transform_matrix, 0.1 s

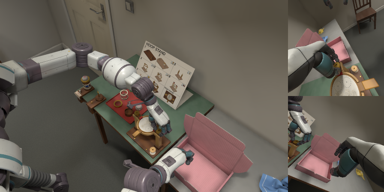R 667 -324 323, 34 3 -94, 88 34 33, 56, tips 21 20 153, 30 96 155, 6 96 154. L 704 -60 183, 0 0 -100, -49 87 0, 21, tips 23 -37 153, 33 -80 154, 9 -78 154. Base. Camera 430 -628 1164, 22 62 -75, 93 -36 -3
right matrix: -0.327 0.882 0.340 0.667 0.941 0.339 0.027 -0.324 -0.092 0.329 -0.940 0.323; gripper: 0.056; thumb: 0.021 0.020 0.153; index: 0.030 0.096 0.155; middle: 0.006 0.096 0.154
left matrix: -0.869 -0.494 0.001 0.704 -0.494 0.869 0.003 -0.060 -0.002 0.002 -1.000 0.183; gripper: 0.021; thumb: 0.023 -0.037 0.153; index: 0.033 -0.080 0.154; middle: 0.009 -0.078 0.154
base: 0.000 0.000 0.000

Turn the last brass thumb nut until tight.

right matrix: -0.327 0.881 0.340 0.667 0.940 0.339 0.027 -0.325 -0.092 0.329 -0.940 0.323; gripper: 0.055; thumb: 0.022 0.020 0.153
left matrix: -0.986 -0.167 -0.006 0.706 -0.167 0.986 -0.001 -0.060 0.006 0.000 -1.000 0.183; gripper: 0.007; thumb: 0.022 -0.048 0.150; index: 0.032 -0.074 0.153; middle: 0.009 -0.072 0.152
